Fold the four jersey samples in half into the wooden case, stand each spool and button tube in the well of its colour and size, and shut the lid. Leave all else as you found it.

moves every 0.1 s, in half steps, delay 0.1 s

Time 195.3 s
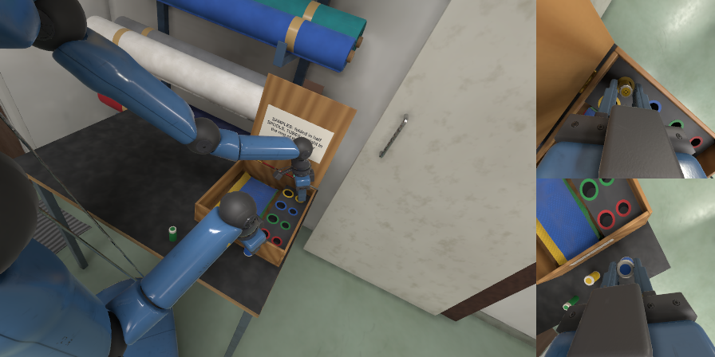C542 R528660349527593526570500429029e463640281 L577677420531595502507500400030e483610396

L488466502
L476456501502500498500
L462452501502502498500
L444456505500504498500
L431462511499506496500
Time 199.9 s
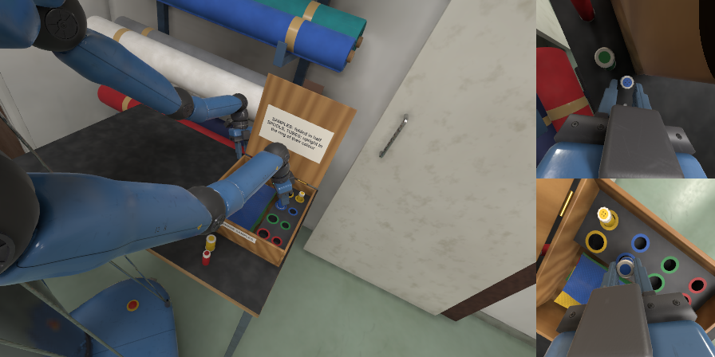C542 R558673408535593513534500406029e495610333 L519684471527589462418500443030e458610431

L505500493
hold
hold
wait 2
R500502500
R498506500
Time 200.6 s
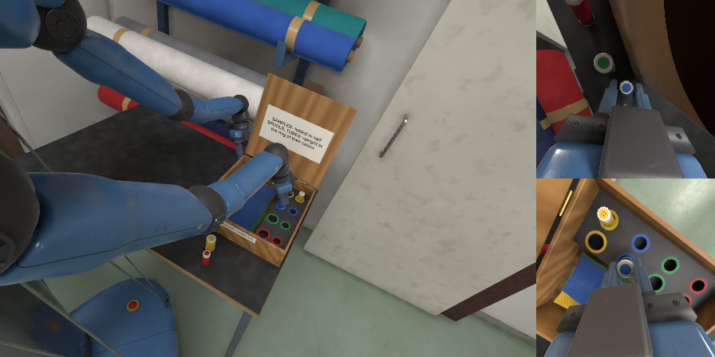C542 R558673408535593513534500406029e495610333 L520684470526589462418500443030e459611430

R498510500
R500514500
R500514500
R500512500
R500508500
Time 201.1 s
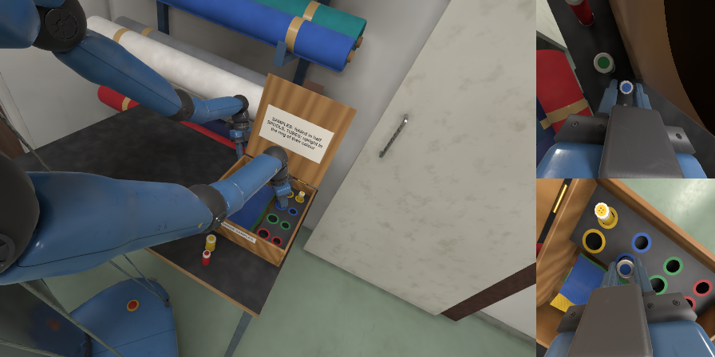C542 R558676408535593513534500406029e495609334 L520684470527589462418500443030e459611430

hold
hold
R498500498500500500510 L500500498500500500496
R498500500500500500509
R500500500
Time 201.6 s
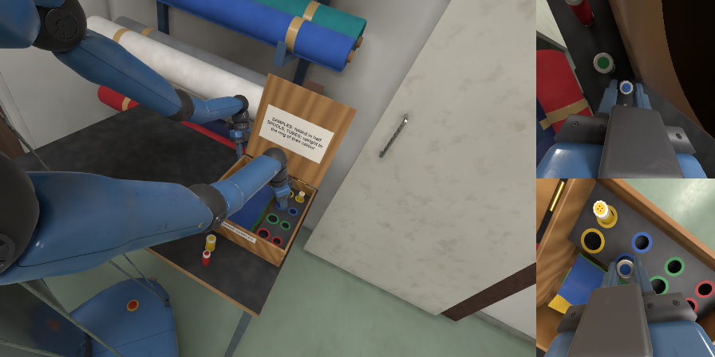C542 R558677408535593513534500406029e495609334 L520684470526589462418500443030e458611430

hold
hold
hold
hold
hold
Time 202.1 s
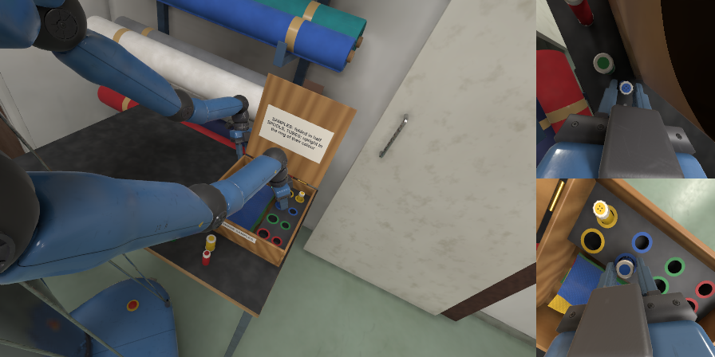C542 R558677408535593513534500406038e495609334 L520684470526589462418500443028e458611430

L500498500500500500496
hold
L500500500500500500496
hold
L498500500500500500496
hold
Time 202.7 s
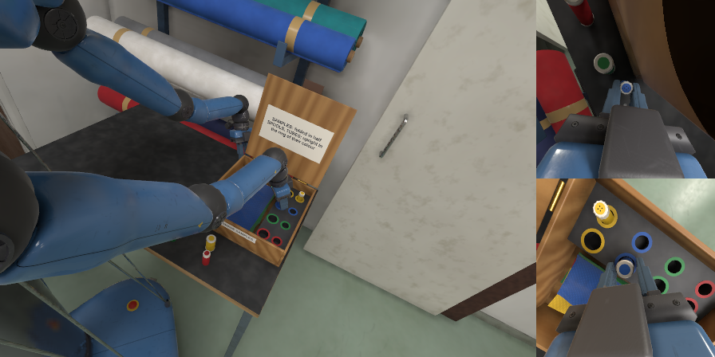C542 R558677408535593513534500406038e495609334 L520684470526589462418500443021e459611430

hold
R500494500 L498498500
R498486498 L497496504
R496476497 L493492509
R493466495500498500500 L489488511
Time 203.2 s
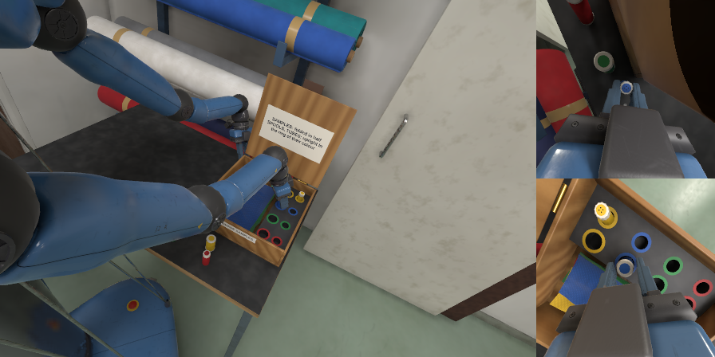C542 R557675408535593513534500406038e495609334 L519684471526589462418500443021e458611430

R484456486500494500500 L480484515500498500500
R472454473498490500500 L468482516500496500500
R457460461498484500500 L458478517500492500500
R445470449498480502500 L453476514500488500500
R436484438498476502500 L452474500500484500500
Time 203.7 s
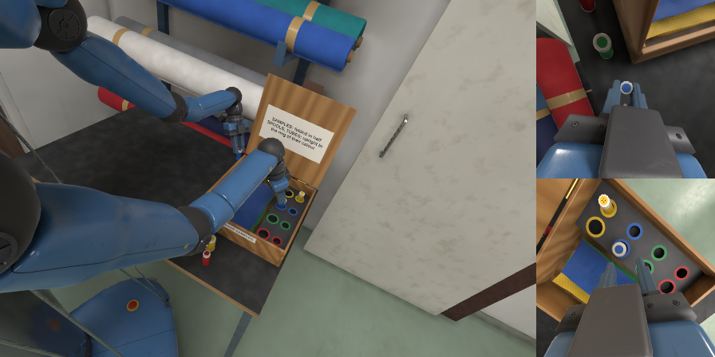C542 R550664401533593516543500410038e489618326 L511679475528589463421500439021e454614430

R433496432499474504500 L453472482500480500500
R430504426497472504500 L459468463500474500500
R430506426497470504500 L465466448498470500500
R428506426497470504500 L472464437498468498500
R428506426497472504500 L481462432500468498500
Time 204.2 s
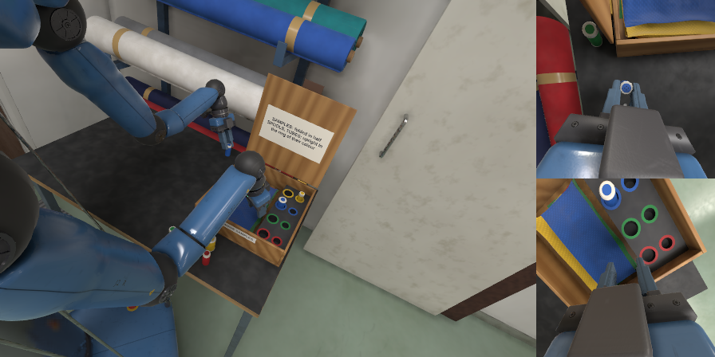C542 R531663382525594522565500424038e477632307 L500670467536589471438500422021e441628416

R428508428494472503500 L497462426498468500500
R431510430494472503500 L510464422498470500500
R435512434497474504500 L527468424498474500500
R440516437497476504500 L543472426498476500500
R444522441496480502500 L558480432500482500500
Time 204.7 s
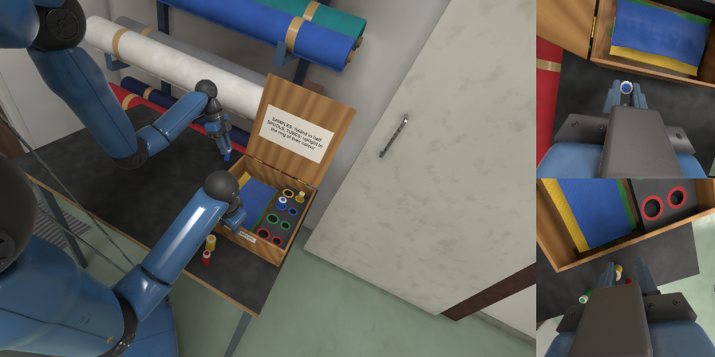C542 R512666363517596524582500443038e465639287 L502660446543589483462500407021e433636397

R449524446496482502500 L567488441500488498500
R458528457496484502500 L576494446500492498500
R468530468496488502500 L582498449500494500500
R479532480498494500500 L586500451500494500500
R491530491500496500500 L586500451498494498500
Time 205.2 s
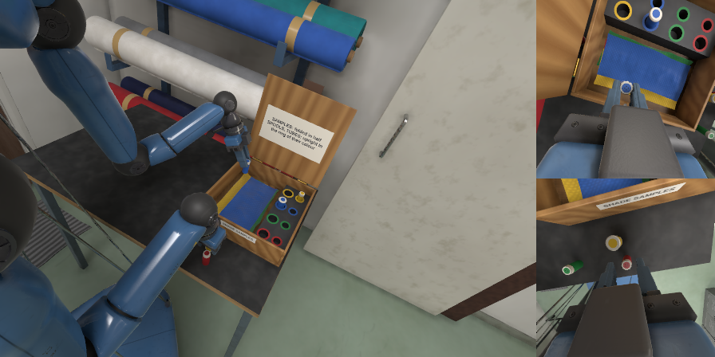C542 R500673351511597523590500456038e456640272 L522658430544589487472500404021e437637392

R496522497 L584500451498494498500
R498512498 L583498451500494500500
R500506498 L584498451
L584500451500496498500
L581500453500494498500
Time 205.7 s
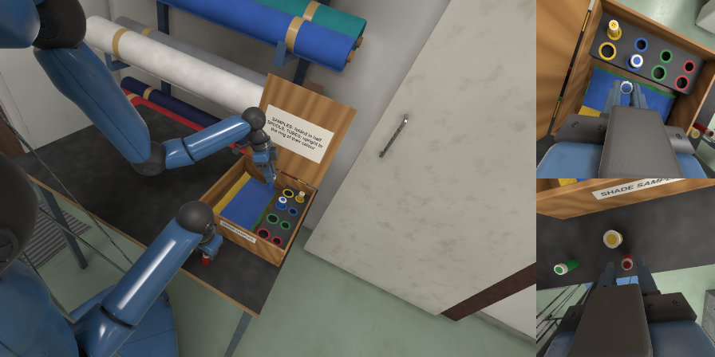C542 R499678350511597524590500457038e454640269 L546658416545589489477500403021e449633391

L577500454500494500500
L568506461500496500500
L556512469
L541520477500498498500
L528524484
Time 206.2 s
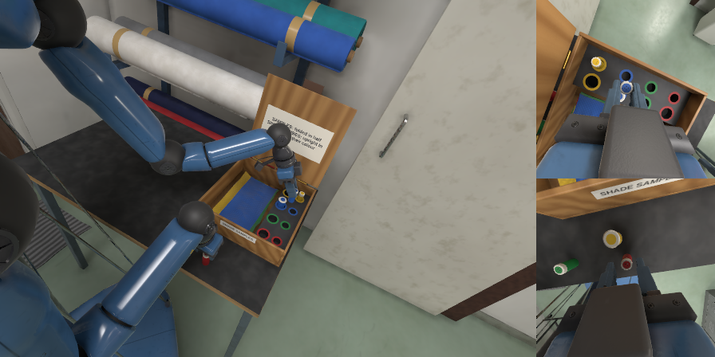C542 R499678350511597524590500457038e454640269 L565660405546589491481500402021e462628389

L517526492
L510526497
L504526498
L500522500
L498514500
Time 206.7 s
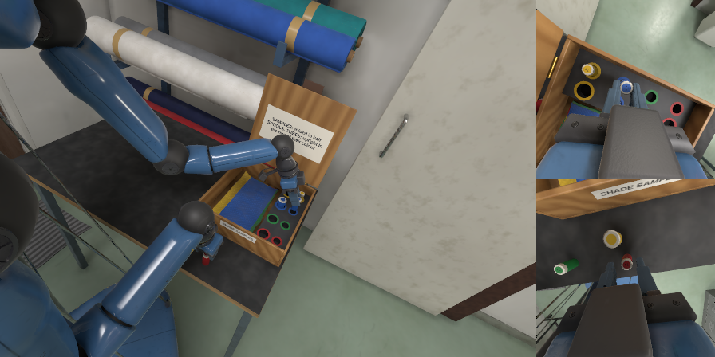C542 R499678350511597524590500457038e454640269 L568668403546588491482500402021e465627388

L498508500
hold
hold
hold
R500504500 L500500500
R500508500 L500502500
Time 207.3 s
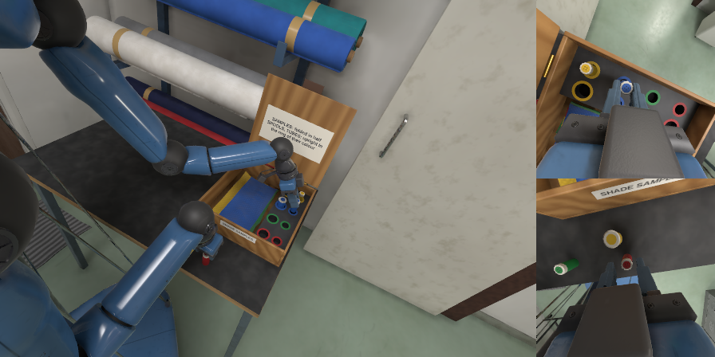C542 R499678350511597524590500457038e454640269 L568670403546588491482500402021e464627388

R500514500 L502502502
R500518500 L502504502
R500520500 L502504502
R500520500 L502506500
R500514500 L500506500
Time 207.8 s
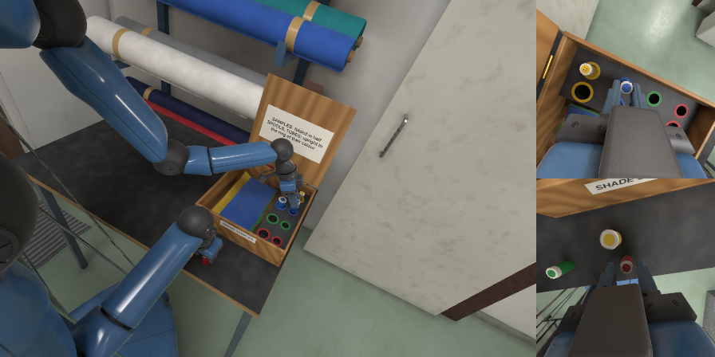C542 R499682350511597524590500457038e454639268 L569671403546588491482500402021e465627388

R500510500 L498508500
L498506500
L500504500
hold
hold
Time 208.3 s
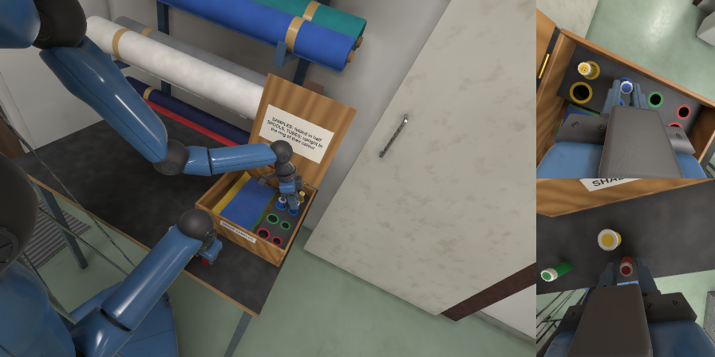C542 R499684350511597524590500457038e454639268 L569673404546588491482500402021e464627388

hold
L500502500
L500506500
L500510500
L498514498
L498516498
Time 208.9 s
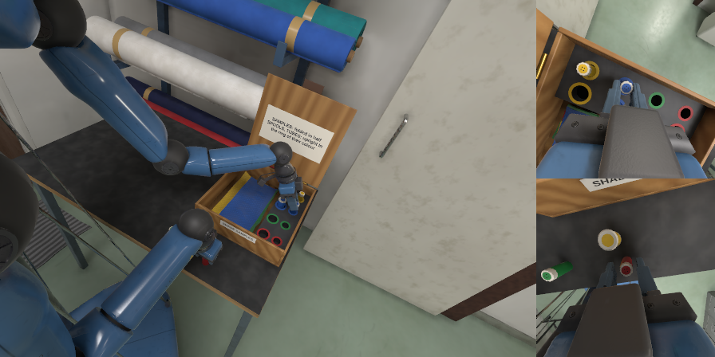C542 R499684350511597524590500457038e454639268 L569674404546588491482500402021e465627388

L500512500
L500506500
L500504500
hold
hold
R500500500500500500496 L500500500500500502510
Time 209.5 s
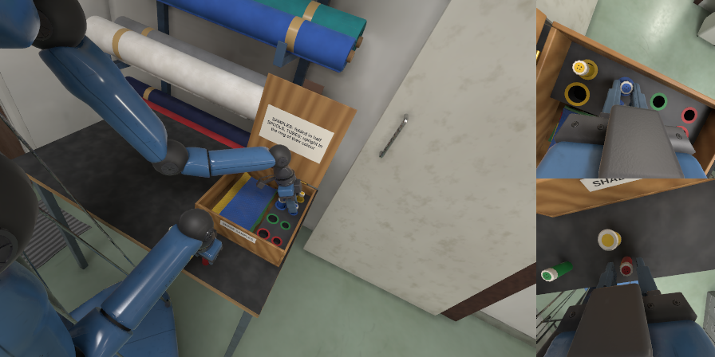C542 R499684350511597524590500457038e454639268 L569677403546588491482500402021e464627388

L500500500500500502509
hold
hold
R500500500500500500496
hold
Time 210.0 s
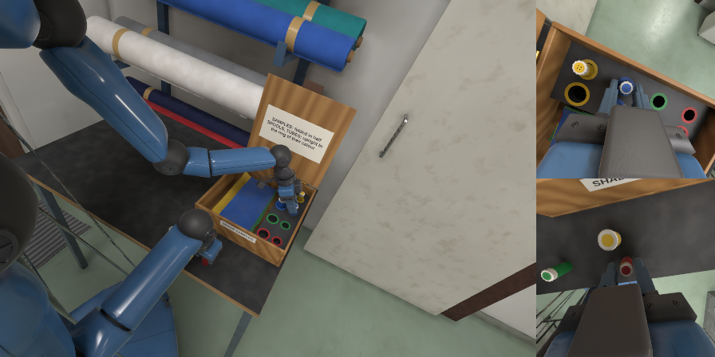C542 R499684350511597524590500457034e454639268 L569677403546589491482500402031e465627388

R500498500500500500496
hold
R500500500500500500496
R500500500
R500500500500500500496
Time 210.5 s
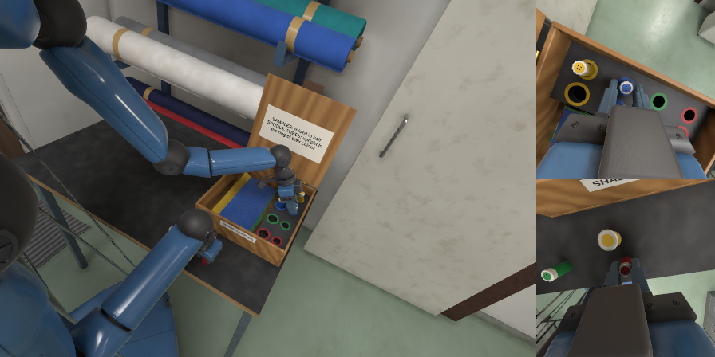C542 R499684350511597524590500457022e454639268 L569677403546589491482500402030e465627388

hold
R500500500500500500496
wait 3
R500494500 L500494500
R500486500 L498488500
R500476500500502500500 L496476501
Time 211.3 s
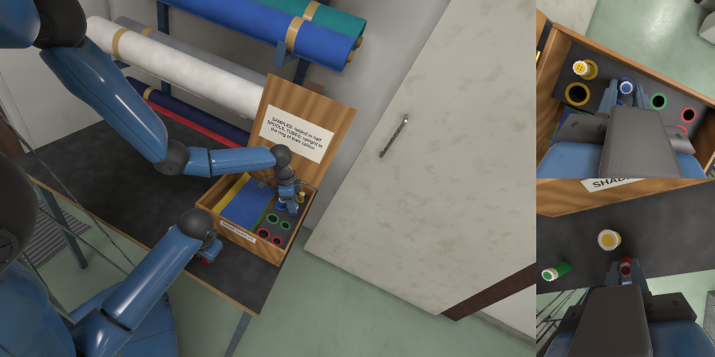C542 R499683350511597524590500457021e454639268 L569676403546589491482500402030e465627388

R504466499500504500500 L492466501
R510460499500510500500 L478458501500498502500
R518458498498516500500 L460454501501496504503
R528458498500524500500 L438458502501492506500
R536462497500528500500 L417466500501490508500
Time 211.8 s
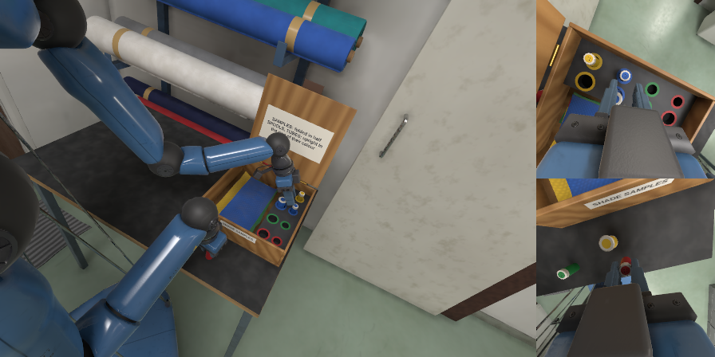C542 R502673350513597522586500448021e455640270 L562666404544589493484500401030e461629388

R538464497500532500500 L403478496501490508500
R538466497500534500500 L396488493501490506500
R538470499500532500500 L394496489501490506500
R539474503500532498500 L392500490501490506500
R539480507498534498500 L392500488501490506503
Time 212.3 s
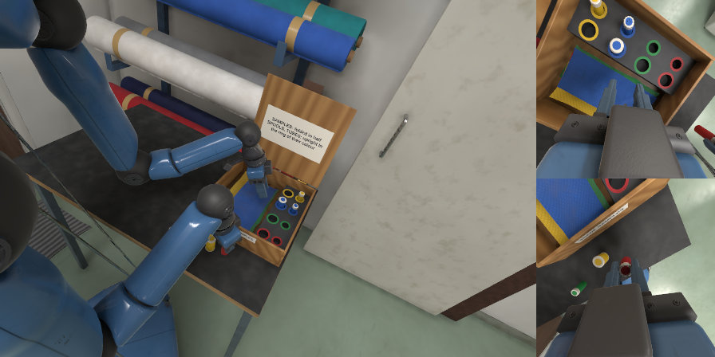C542 R513664349519597518566501425021e460640278 L534661402539592498494500400033e443637383

R537486509498534500500 L393502485499490506500
R538490511500532500500 L395504481499488506500
R538492513500532500500 L396504475499490506500
R538492513500532500500 L404506462501490506500
R538492513500532498500 L411508449501490504500
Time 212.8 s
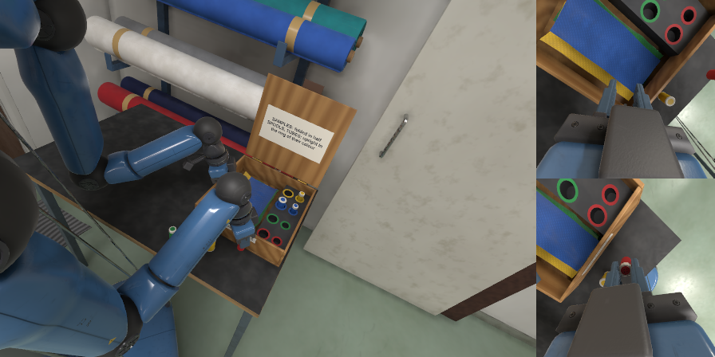C542 R524661352523597510539500408021e467639288 L505661397535594501504500400033e418640376

R538494513500534498500 L416510438499490504500
R536494514502534500500 L419512432499492504500
R538492513502532500500 L423514431498492502500
R538494515500532500500 L427516435498492502500
R538496517500534500500 L438522443500494502500
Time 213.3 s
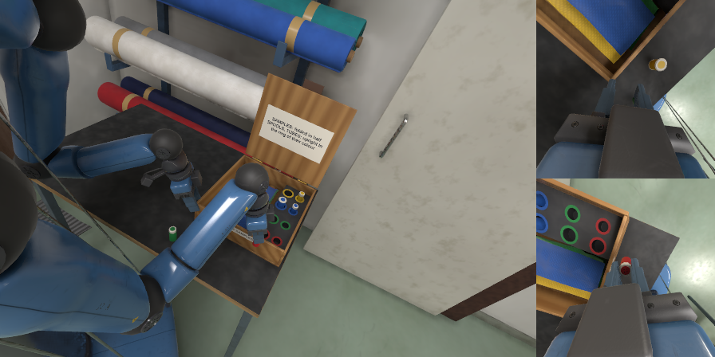C542 R535659356526597502507500400021e474636296 L482665379532595504513500401036e390635375

R539498521500532500500 L452526454500496502500
R540500527500532500500 L465534464498498502500
R540500529500532500500 L477538475
R538502531500532498500 L484536482
R536506530500530498500 L488532485
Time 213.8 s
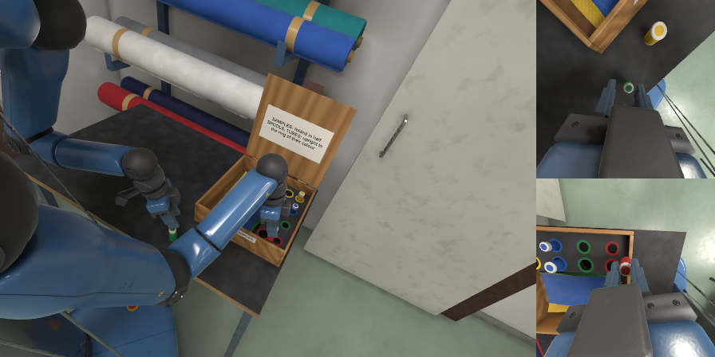C542 R546659363525597493475500403021e483631307 L472673369531595505516500401036e378629388

R530512526502526500500 L493522489
R523516519502520500500 L495512493
R515524510500512500500 L498506496
R509530505500506500500
R502530502
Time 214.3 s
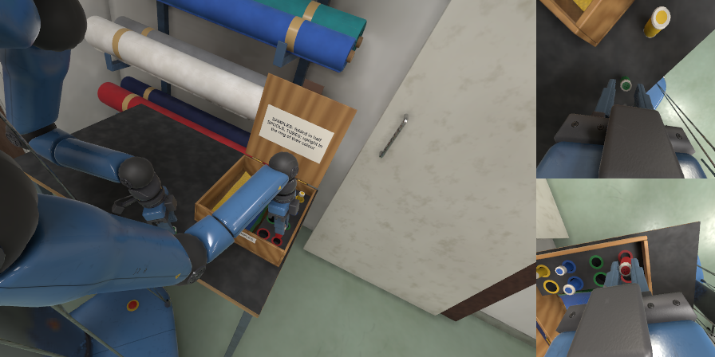C542 R552664368523597489457500410021e490625314 L470678367531595505516500401036e377628392

R498526500 L500498498500498500500
R498518500
R500510500 L500500500
R500504500
hold
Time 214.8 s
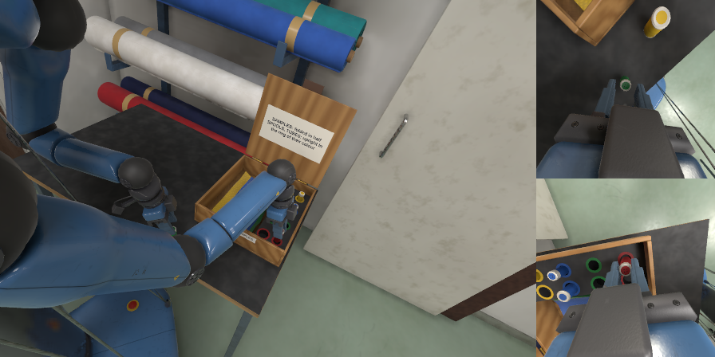C542 R552670369523597489457500410021e489626314 L470678367531595505517500401036e378628392

hold
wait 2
R500500500 L500502500
R500502500 L500508500
R502504500 L502514500
R502506500 L502518500
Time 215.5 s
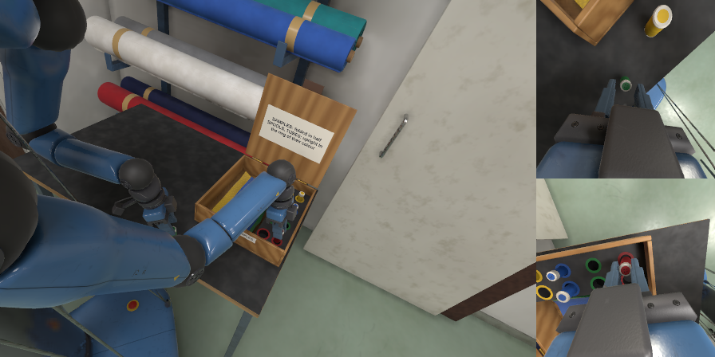C542 R552670369523597489457500410021e489626314 L470679367530595505517500401036e377628392

R502508500 L502520500
R500510500 L502520500
R500508500 L502514500
R500504500 L500508500
L500504500
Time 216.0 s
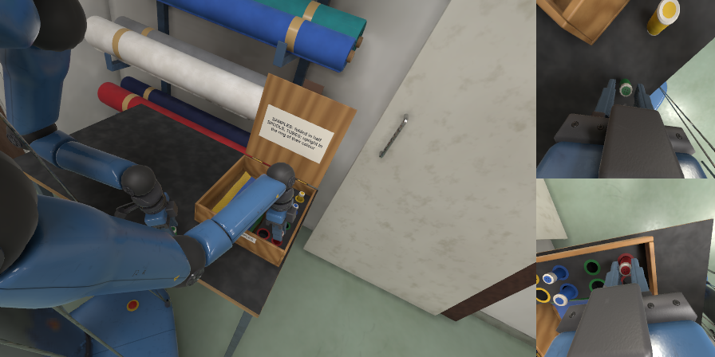C542 R553673369523597489457500410021e489626314 L471684367531595505517500401036e378628392

hold
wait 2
R498504500
R498508500
R500512500
R500514500
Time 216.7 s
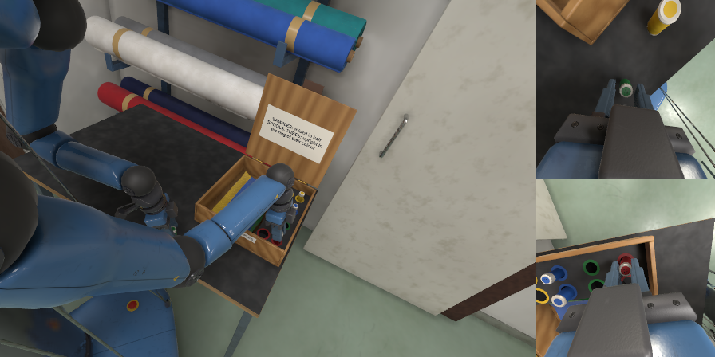C542 R553674369523597489457500410021e489626314 L471684367531595505517500401036e378628392

R500514500
R500512500
R500508500
hold
hold
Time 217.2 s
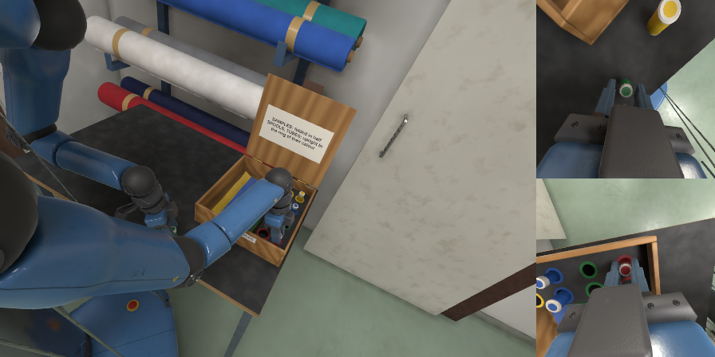C542 R553677369523597489457500410021e489626313 L471684367531595505517500401036e378628392

R500502498500500500510 L500500500500500500496
R500502498500500500509
hold
R500500500 L500498500500500500496
hold
L500500500500500500496
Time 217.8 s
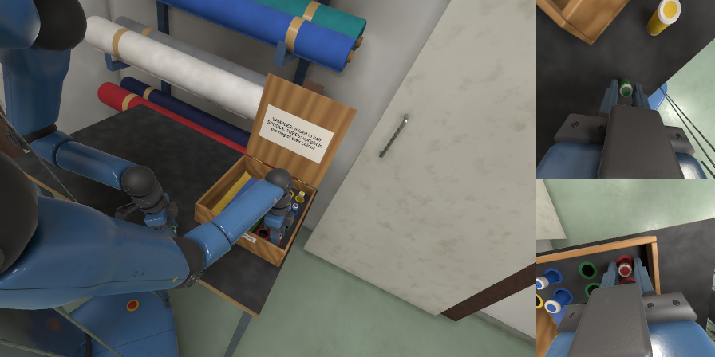C542 R553677369523597489457500410030e489626313 L471684367531595505517500401028e378628392

hold
L500500498500500500496
R500500500
L500500500500500500496
hold
hold
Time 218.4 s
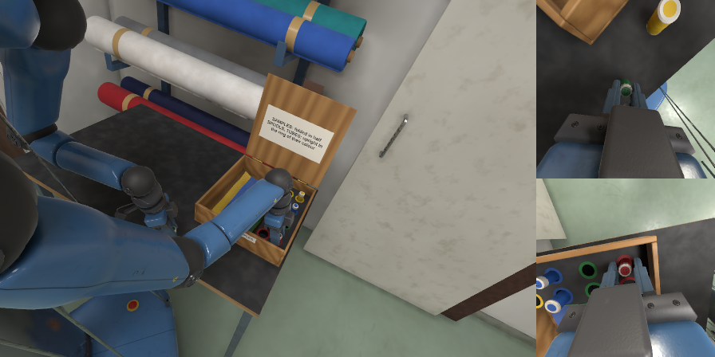C542 R553677369523597489457500410030e489626313 L471684367531595505517500401021e378628392

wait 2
R500494500 L500494500
R500482500e500482500 L500482500e500482500
R500466500e500464500 L500464500e500464500
R500454500e500456500 L500454500e500456500
R498450498e500458500 L500452498e500458500
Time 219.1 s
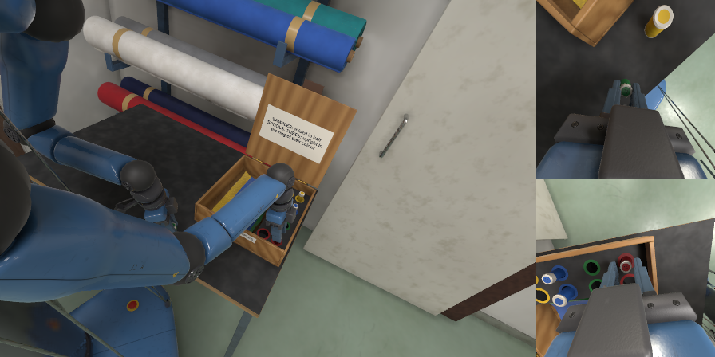C542 R553672369523597489457500410030e489622313 L471679367531595505517500401021e378625392

R500454500e500458500 L500454498e500458500
R500466500e500460500 L500464500e498458500
R500482500e500472498 L500482502e498472498
hold
hold
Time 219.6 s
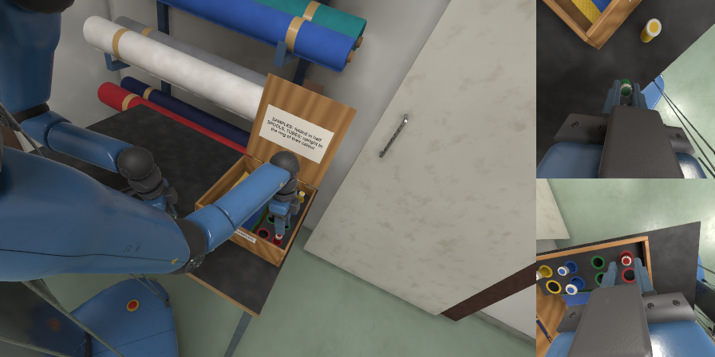C542 R553663369523597489457500410030e489612313 L471670367531595505517500401021e378614392

hold
hold
R495498495500496500500 L502496500
R492498487500492500500 L506494503
R485500474500486500500 L511488507500496500500
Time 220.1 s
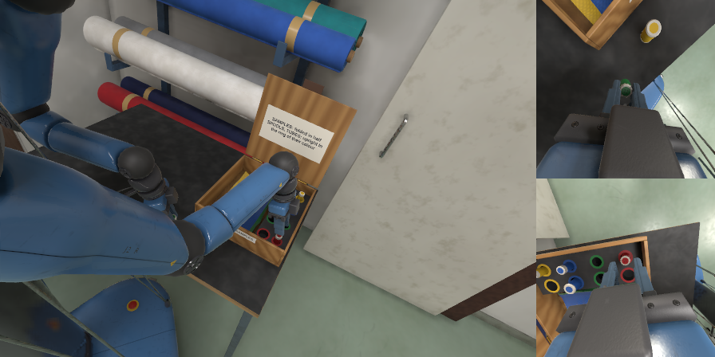C542 R552663368524597489459500409030e488612313 L471670367531595505517500401021e378614392

R477502463500478498503 L515482510500494500500
R472502455500472498500 L522480511500494500500
R469500447500468498500 L526476513500494500500
R467500446500468498500 L528474515502492500500
R467502446498468498500 L528474517502492500500
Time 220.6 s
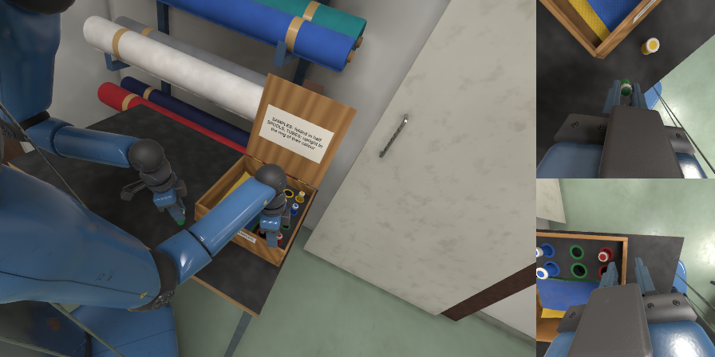C542 R545663356527596496482501402033e479620301 L477664370530595507522500402021e381617386

R469502445498468498500 L526476517500492500500
R467502446500466498503 L526476517500492500500
R467502446500466498500 L524478513500494500500
R467502446500468498500 L517482510500494500500
R467502446500468498500 L513488508
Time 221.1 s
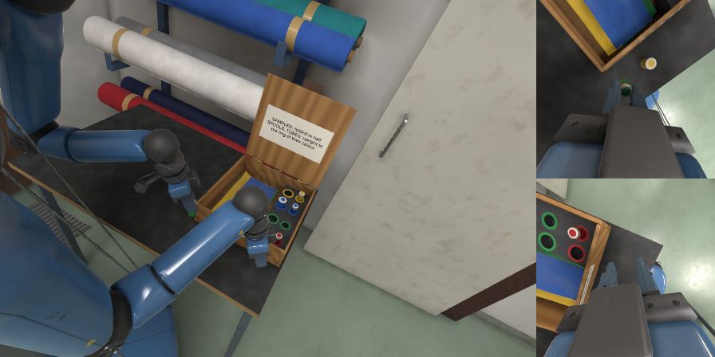C542 R535663341529596504515500401036e466625284 L484658375530595509529500404021e389620381

R467502446500468498500 L509492505502498500500
R467502446500466500500
R467500446500466498503
R467500446500468498500
R467502448500468498504
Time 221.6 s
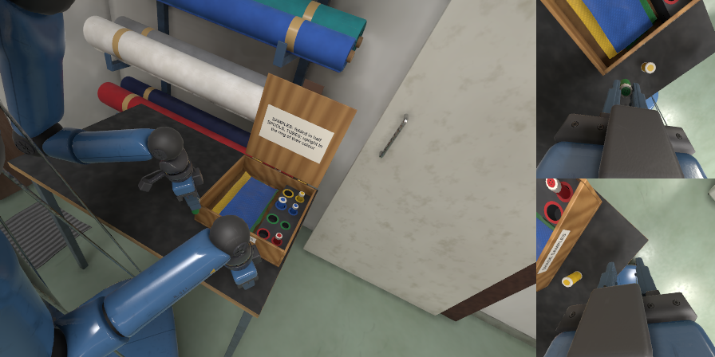C542 R526664326528595514545500411036e451625269 L485657375530595510530500405021e391621380

R467502448500466498500
R467502446502466500500
R467502446502468500500
R467502446500468498503
R467502446500466498500
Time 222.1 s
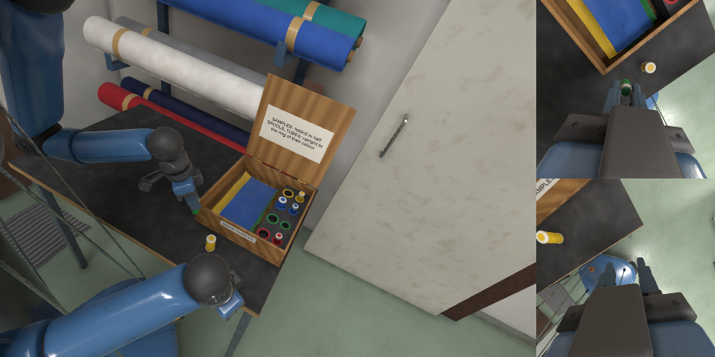C542 R516664311523594524571501430043e433621263 L485657375530595510530501405021e391621380

R469500447500466498500
R472502453500470500500
R477502461500476500500
R485500474500484500500
R490500485500492500500
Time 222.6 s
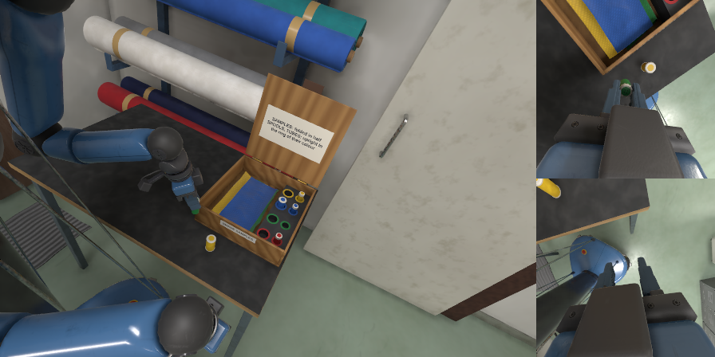C542 R509665298516594530587500451043e421617271 L485657375530595510530501405021e391621380

R497500494500496500500
R500500498
hold
hold
B500499501
B500496504
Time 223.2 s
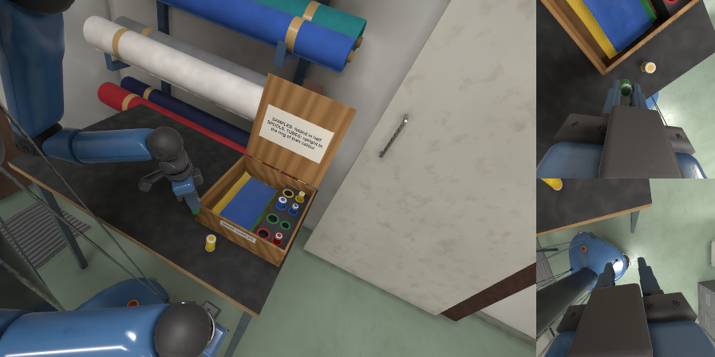C542 R508665297516594530589500454043e420617273 L485657375530595510530501405021e391621380

B501491508
B502486512
B502481516
B502477520
B503473523
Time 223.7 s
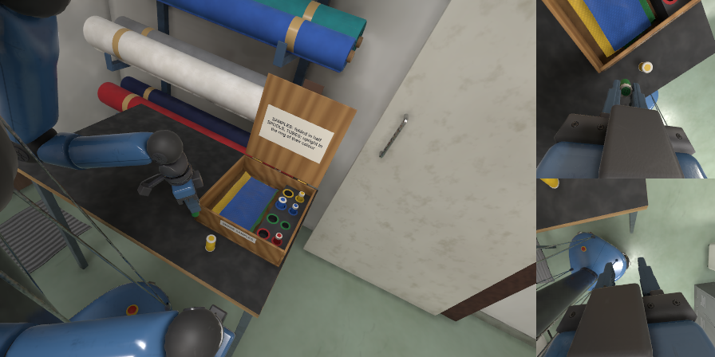C542 R512665295514594531591500458043e424617268 L486657372529595511534500406021e392621374

B504470527
B504466531
B505462534
B506458537
B506454540
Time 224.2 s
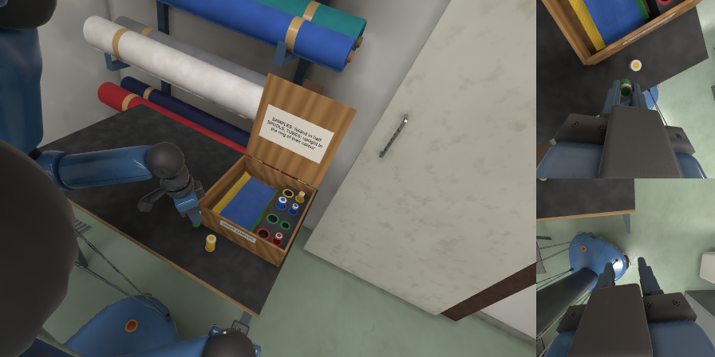C542 R524664289511594532595500469043e439617253 L489657363528595514545500411021e395621355

B506452543
B507449545
B507447547
B508444549
B508443551
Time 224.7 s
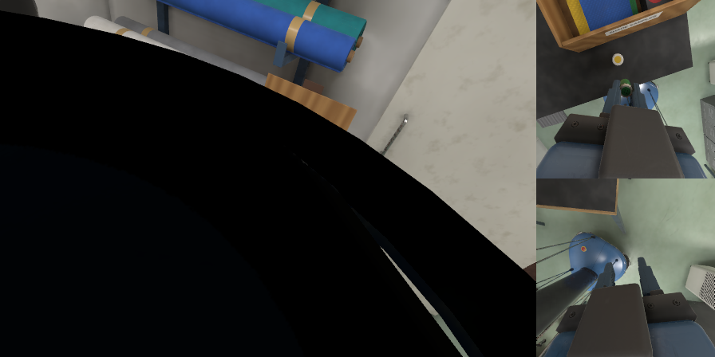C542 R542665283505594534599500486043e464617233 L495657350525595519560500420021e404621326

B509441552
B509440554
B509439554
B508439555
L500500502 B509438555
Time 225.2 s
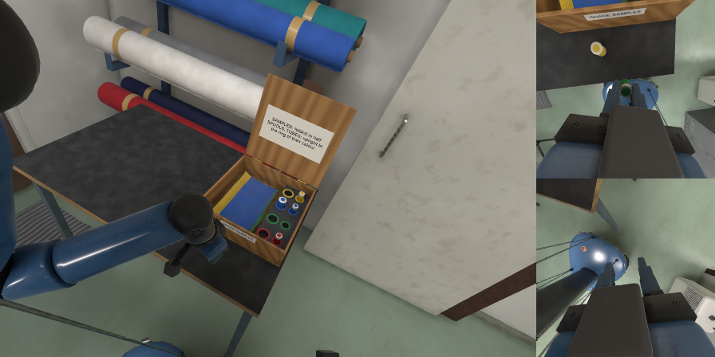C542 R566665281498594534600500506043e499617216 L506657336520595524575501434021e420621295

B509439555
B509439554
B509440553
B508441552
B508443551
